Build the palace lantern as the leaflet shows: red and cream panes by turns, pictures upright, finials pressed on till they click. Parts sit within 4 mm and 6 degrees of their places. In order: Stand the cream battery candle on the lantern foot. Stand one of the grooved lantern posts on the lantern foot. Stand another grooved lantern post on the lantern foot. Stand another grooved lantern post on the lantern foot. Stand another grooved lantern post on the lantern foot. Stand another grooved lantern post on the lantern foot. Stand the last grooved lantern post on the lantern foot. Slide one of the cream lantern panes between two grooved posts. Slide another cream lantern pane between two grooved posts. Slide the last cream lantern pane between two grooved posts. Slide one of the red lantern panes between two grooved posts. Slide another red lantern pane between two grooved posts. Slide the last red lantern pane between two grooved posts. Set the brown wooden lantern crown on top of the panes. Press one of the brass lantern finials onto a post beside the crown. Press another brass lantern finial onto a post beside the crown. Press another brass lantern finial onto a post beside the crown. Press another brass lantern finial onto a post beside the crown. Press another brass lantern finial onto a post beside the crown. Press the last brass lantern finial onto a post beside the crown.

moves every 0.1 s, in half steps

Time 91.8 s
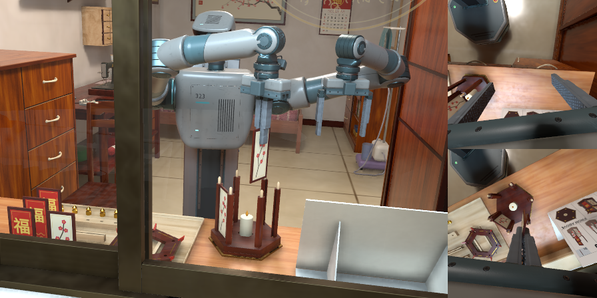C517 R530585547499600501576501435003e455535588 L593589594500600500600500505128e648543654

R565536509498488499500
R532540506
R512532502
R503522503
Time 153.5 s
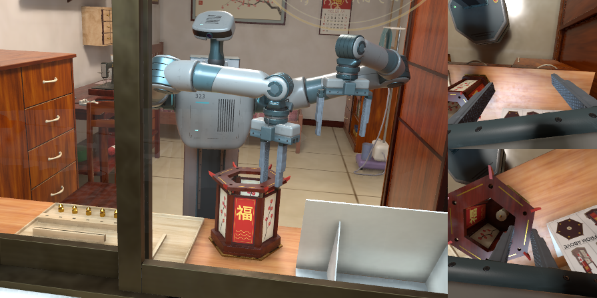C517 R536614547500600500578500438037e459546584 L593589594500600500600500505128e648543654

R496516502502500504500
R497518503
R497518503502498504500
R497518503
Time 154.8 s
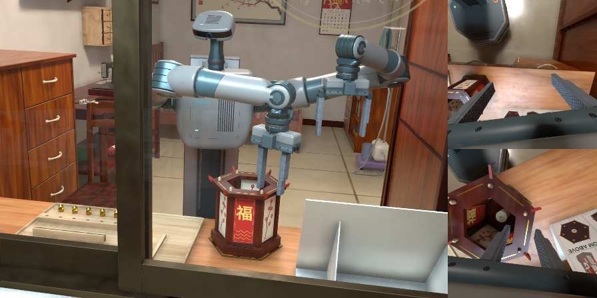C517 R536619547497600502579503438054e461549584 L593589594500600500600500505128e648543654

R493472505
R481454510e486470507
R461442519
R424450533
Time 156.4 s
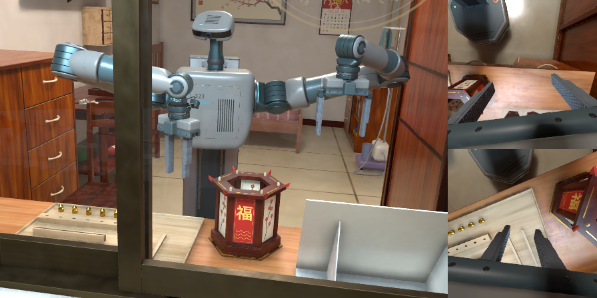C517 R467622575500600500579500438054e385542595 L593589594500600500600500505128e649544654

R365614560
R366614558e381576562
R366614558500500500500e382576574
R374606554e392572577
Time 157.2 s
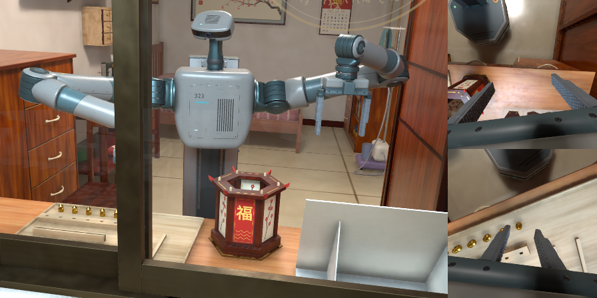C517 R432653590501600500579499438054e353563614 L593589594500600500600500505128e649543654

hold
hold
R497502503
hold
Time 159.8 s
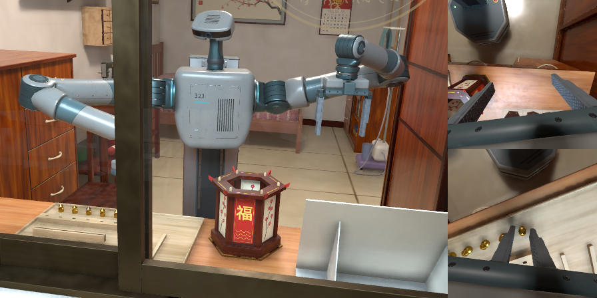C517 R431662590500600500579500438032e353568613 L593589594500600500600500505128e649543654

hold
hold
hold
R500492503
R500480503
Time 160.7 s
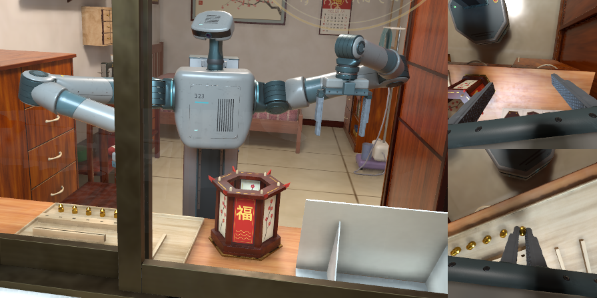C517 R432653589500600500579500438014e354564613 L593589594500600500600500505128e649544654

R591398446e585432432
R612402434e605434420
R622402427e615436421
R625404427e617440428
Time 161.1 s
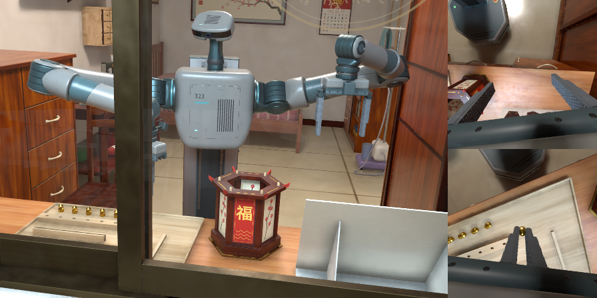C517 R447638580499600500579501438014e367553603 L593589594500600500600500505128e648544654

R626402426e622442435
R626404426e624446441
R626404426e629450448
R626404426e631452455
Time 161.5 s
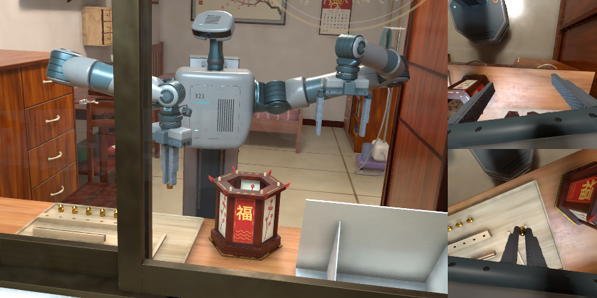C517 R466624568500600501579501438014e386544593 L593589594500600500600500505128e648543654

R628406424
R629412422
R633426421
R634444419
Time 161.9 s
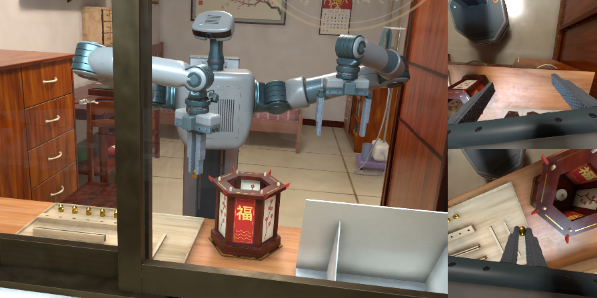C517 R486610556499600501579501438014e407538587 L593589594500600500600500505128e648544654

R629464422
R613480432
R585498448
R554514467
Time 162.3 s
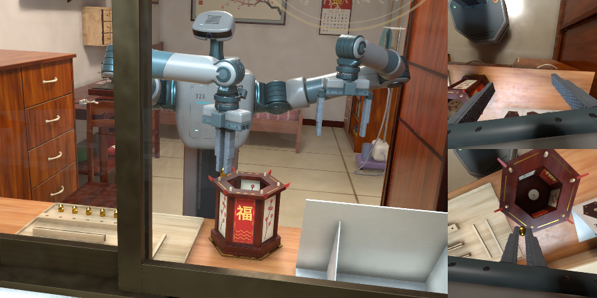C517 R505606545500600501579501438014e429539584 L593589594500600500600500505128e648543654

R528524482
R511524493e517512496
R503518497
R499514502
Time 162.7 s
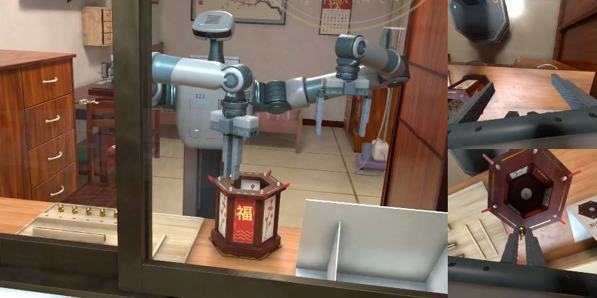C517 R509609542500600500579500438014e433541583 L593589594500600500600500505128e648543654

R497510503
R497506503
hold
hold
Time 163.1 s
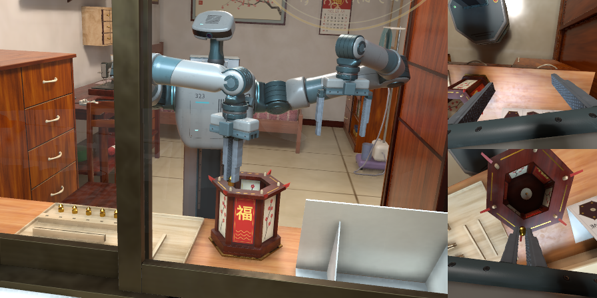C517 R509611542500600500579500438014e433542583 L593589594500600500600500505128e648543654

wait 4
R497498503
hold
hold
R497502503
R496508502
R496514502
R496518502
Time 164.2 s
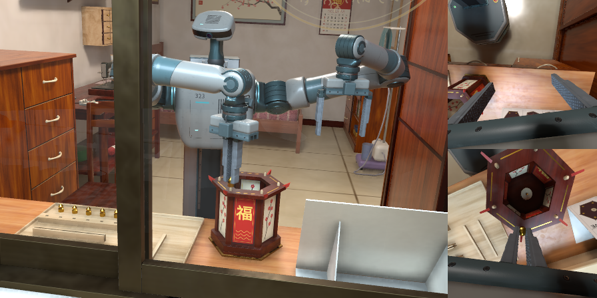C517 R509612543500600500579500438014e433542582 L593589594500600500600500505128e648543654

R499522502
R499524502
R497524503
R497522503
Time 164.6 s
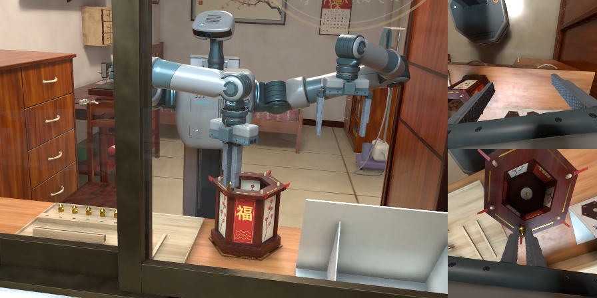C517 R509615542500600500579500438014e433544582 L593589594500600500600500505128e648543654

hold
hold
R497514500
R497506503
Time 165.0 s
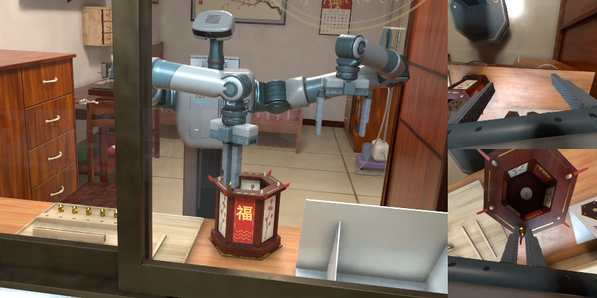C517 R509615542500600500579500438014e433544582 L593589594500600500600500505128e648543654

R497498503
R497492503
hold
hold
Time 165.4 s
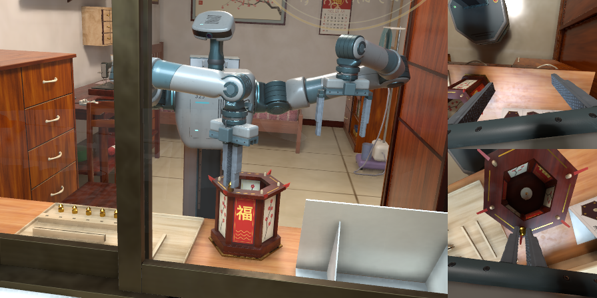C517 R509615542500600500579500438014e433544582 L593589594500600500600500505128e648543654

hold
hold
hold
hold
R497500503500500500518
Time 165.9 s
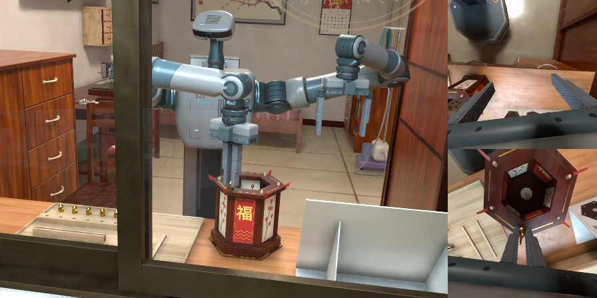C517 R509614542500600500579500438014e433544582 L593589594500600500600500505128e648543654

hold
R495486503
R491470505
R476454514
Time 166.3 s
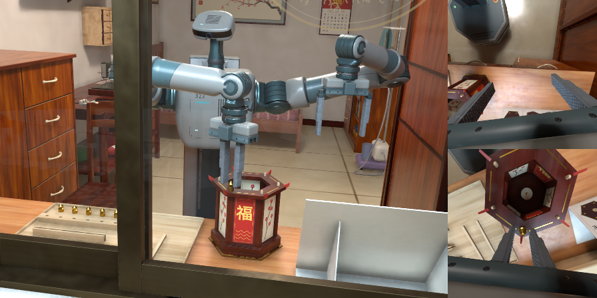C517 R508613543500600500579500438032e432543582 L593589594500600500600500505128e648543654

R451450527
R418468546
R387490565e377480523
R365522575e356496526
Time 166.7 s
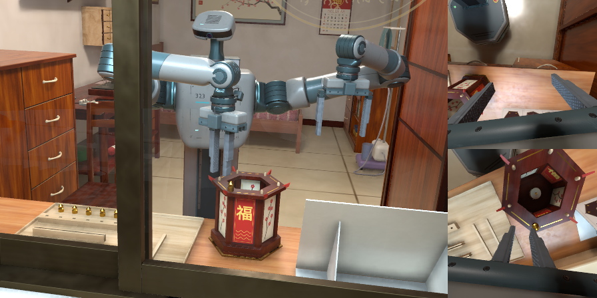C517 R499608548500600499579500438032e421539584 L593589594500600500600500505128e648543654

R356546583e347510532
R353566584e350526534
R356578583e352538538
R359586583e358546543
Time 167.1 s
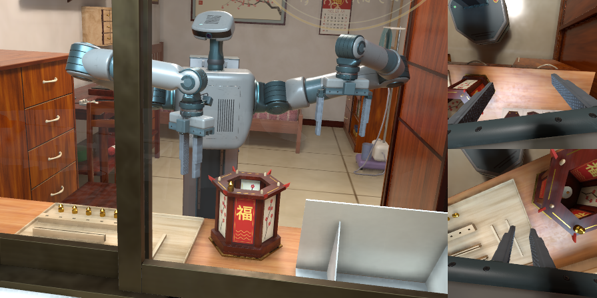C517 R477616560500600499579499438032e397541590 L593589594500600500600500505128e648544654

R360588581e363548550
R360588581
R360588581
R360588581
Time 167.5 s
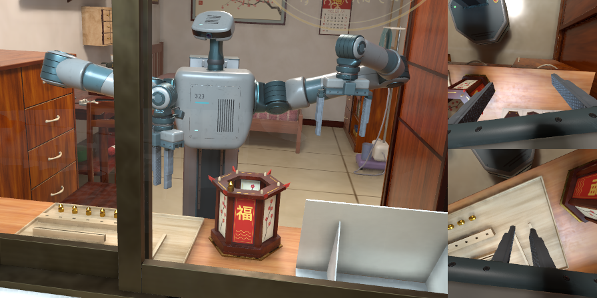C517 R456629571500600499579499438032e376548598 L593589594500600500600500505128e649544654

R360588581
R360588581e379564592
R363588581e385562602
R374580574
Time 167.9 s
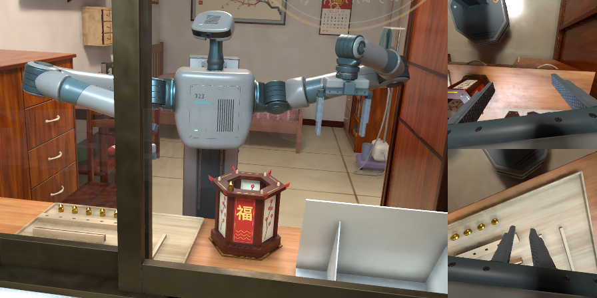C517 R435643583500600499579499438032e356558612 L593589594500600500600500505128e649544654

R388572566
R417558550
R446544533
R472528518
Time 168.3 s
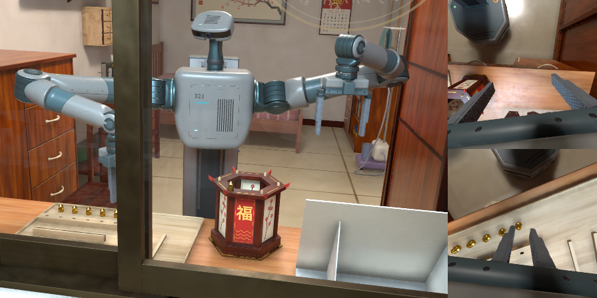C517 R420653592501600500579499438032e344566625 L593589594500600500600500505128e648544654

hold
hold
hold
hold
hold
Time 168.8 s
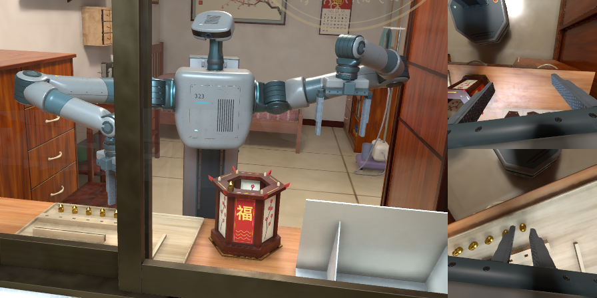C517 R418655593500600500579500438032e343567627 L593589594500600500600500505128e648544654

hold
hold
R502498501
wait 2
R502512501
R502524501
R502536501
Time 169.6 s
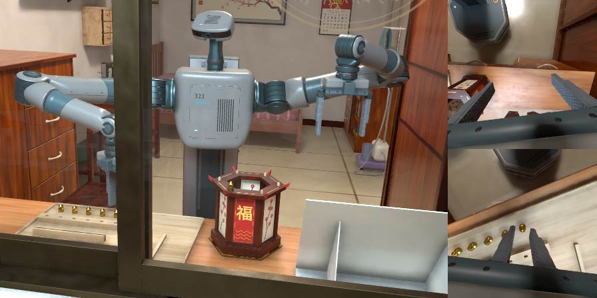C517 R419656592500600500579500438032e344568626 L593589594500600500600500505128e648544654

R501538498
R500528500
hold
hold
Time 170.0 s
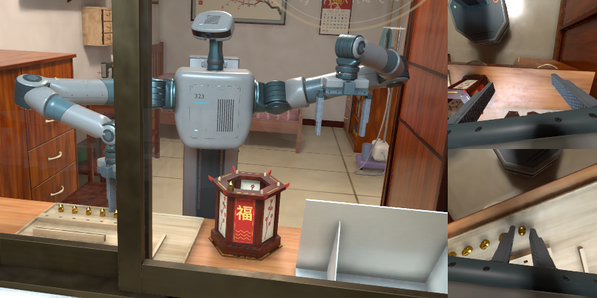C517 R419662592500600500579500438032e344570625 L593589594500600500600500505128e648544654

hold
hold
R500500503500502500468
hold
hold
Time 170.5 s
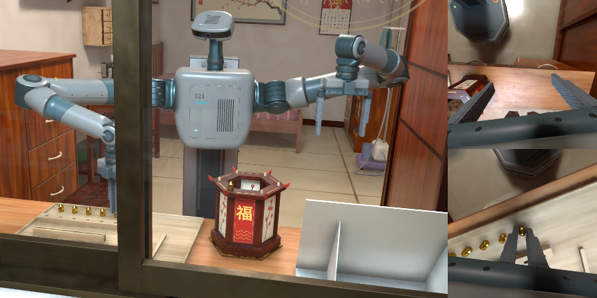C517 R419662592500600500578500438014e344570625 L593589594500600500600500505128e648544654

hold
R500496500
R500484500
R503468500e499480502
R513438500e505466497
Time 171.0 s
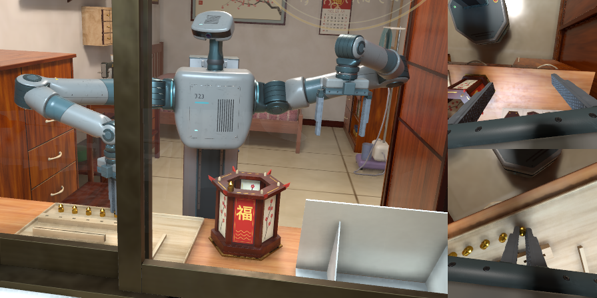C517 R419660592500600500578500438014e344570625 L593589594500600500600500505128e648544654

R531414497e517452483
R569402492e546442447
R607402487e576434415
R636406483e605426392
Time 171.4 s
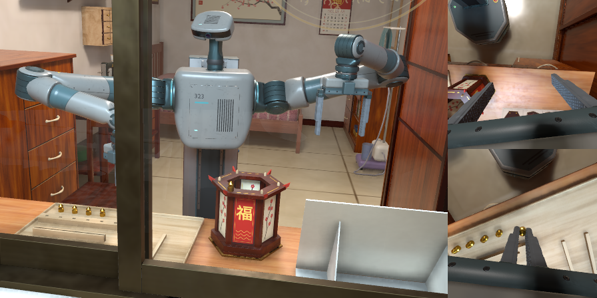C517 R427647591500600500578500438014e349562620 L593589594500600500600500505128e648544654

R653410481e624424387
R660410479e638424393
R663412482e644426404
R663412482e647428416
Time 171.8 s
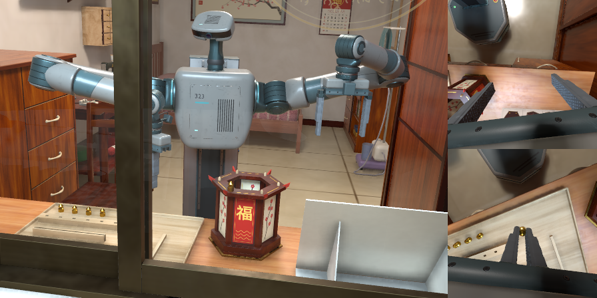C517 R450634587499600500578501437014e369550603 L593589594500600500600500505128e648544654

R663412482e651432427
R664412480e652436439
R664412480e653440450
R664414480e655446460
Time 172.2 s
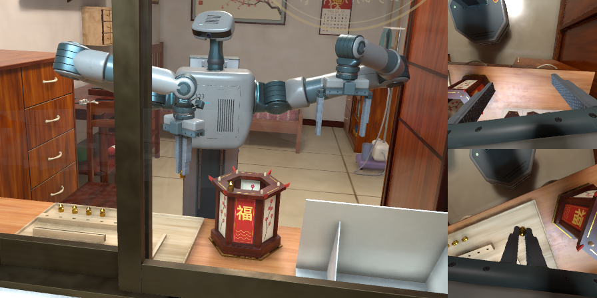C517 R475620584499600500578501437014e393539592 L593589594500600500600500505128e648543654

R664416480e658450469
R667428480e661462475
R670442480e667474480
R677458478e672488484
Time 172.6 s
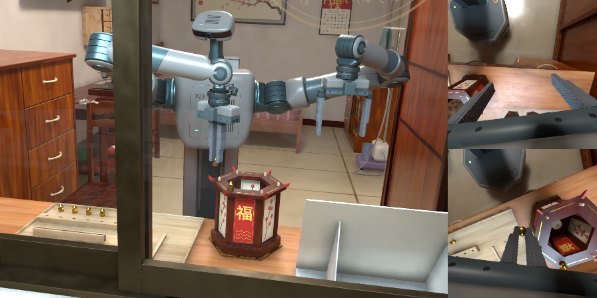C517 R501609580499600501578501437014e417532588 L593589594500600500600500505128e648544654

R677472478e675500489
R663482479e662508496
R639492483e641514502
R601508488
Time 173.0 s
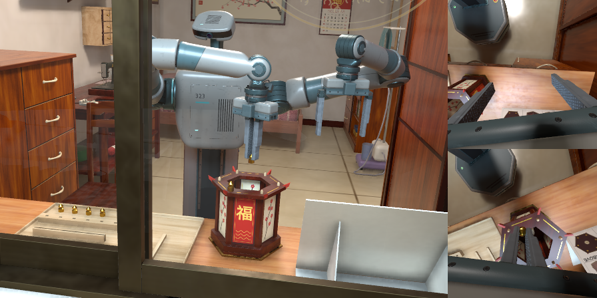C517 R527605577499600501578501438014e443532587 L593589594500600500600500505128e648543654

R563522493
R529526496
R510524498
R503518500
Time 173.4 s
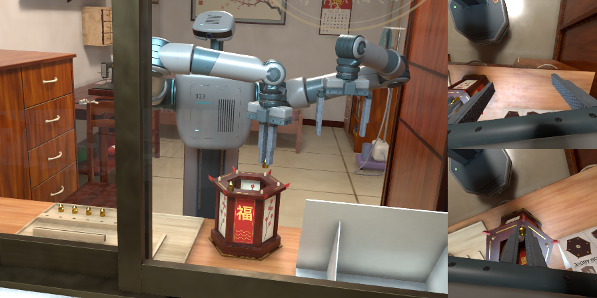C517 R535609576500600500578500438014e451534587 L593589594500600500600500505128e648543654

R500514503
hold
hold
hold
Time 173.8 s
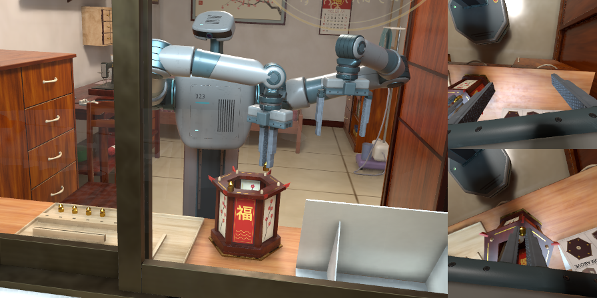C517 R536611576500600500578500438014e451535587 L593589594500600500600500505128e648543654

hold
R497498500
hold
R497500500
R496506502
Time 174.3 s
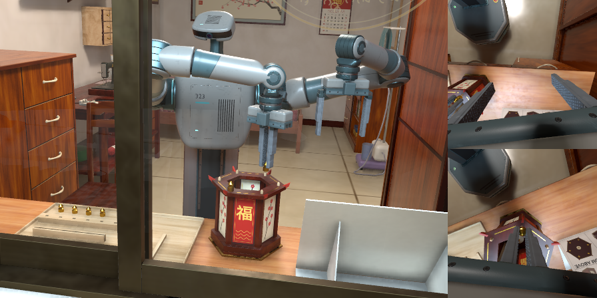C517 R535611575500600500578500438014e451536587 L593589594500600500600500505128e648543654

R495512503
R495516503
R497520503
R497524503
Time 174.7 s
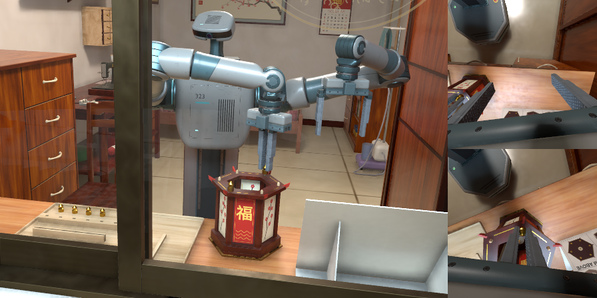C517 R535614576500600500578500438014e451537586 L593589594500600500600500505128e648543654

R497524503
R497522503
R499522502
hold
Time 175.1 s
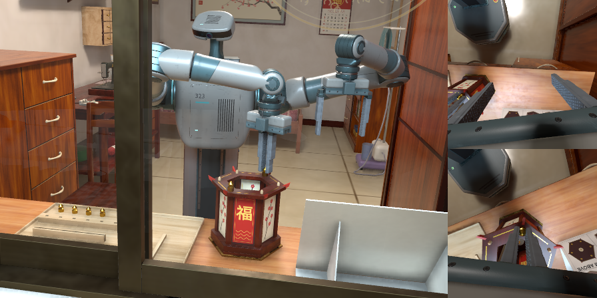C517 R535615576500600500578500437014e451538586 L593589594500600500600500505128e648543654

R497516500
R497508500
R496500502
R496494502
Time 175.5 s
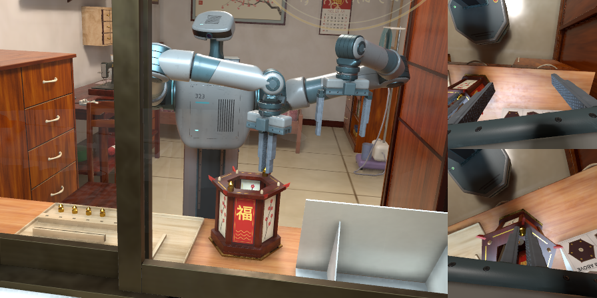C517 R535615576500600500578500438014e451538586 L593589594500600500600500505128e648544654

R496490502
hold
hold
hold
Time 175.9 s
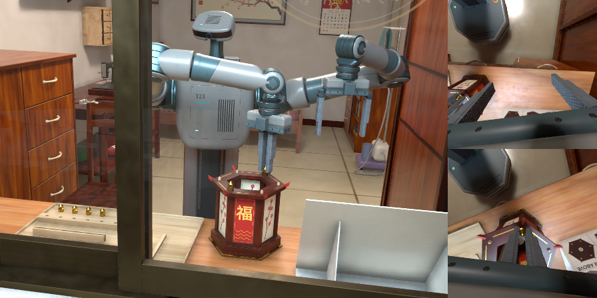C517 R535614576500600500578500438014e451538586 L593589594500600500600500505128e648543654

hold
hold
R497500503500500500518
hold
R497488503
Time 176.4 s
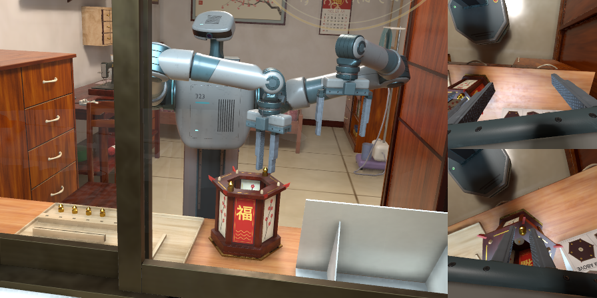C517 R535614576500600500578500438032e451537586 L593589594500600500600500505128e648543654

R493470502
R476454504
R451450509e457468508
R412464515500510500500e418468505
